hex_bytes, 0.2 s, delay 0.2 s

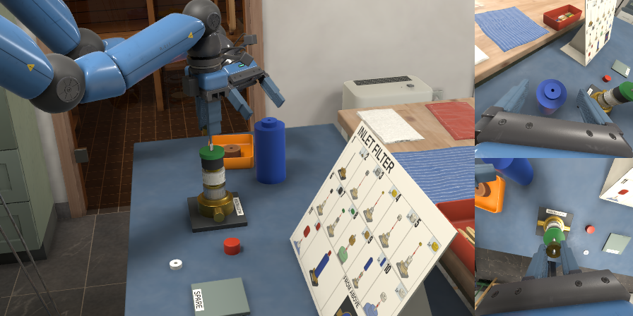R -82 485 1171, 0 100 0, 52 0 -85, 27. L 34 514 1345, 53 61 -59, -74 0 -67, 94. Base. Camera 695, -2 43 90, 100 5 0

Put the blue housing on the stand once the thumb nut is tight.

80580087D800800800CB3800800800800800800000800800800
